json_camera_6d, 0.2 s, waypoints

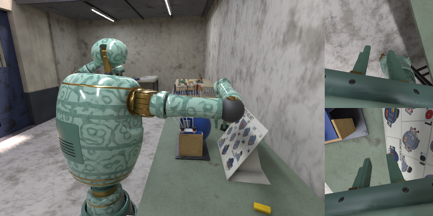R 308 96 975, 2 97 26, 100 1 -10, 30. L -309 -194 1372, 19 89 42, 72 16 -67, 33. Base. Camera 1327, -2 -97 -26
{"right": {"position": [0.308, 0.096, 0.975], "rotation": [0.095, -0.260, 0.961, 0.995, 0.009, -0.096], "gripper": 0.030}, "left": {"position": [-0.309, -0.194, 1.372], "rotation": [0.662, -0.433, 0.611, 0.724, 0.160, -0.671], "gripper": 0.033}, "base": [0.000, 0.000, 0.000]}

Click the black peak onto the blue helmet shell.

{"right": {"position": [0.369, 0.113, 0.939], "rotation": [-0.050, -0.259, 0.965, 0.998, -0.036, 0.043], "gripper": 0.030}, "left": {"position": [-0.308, -0.194, 1.372], "rotation": [0.654, -0.435, 0.619, 0.733, 0.160, -0.662], "gripper": 0.033}, "base": [-0.001, 0.000, 0.000]}
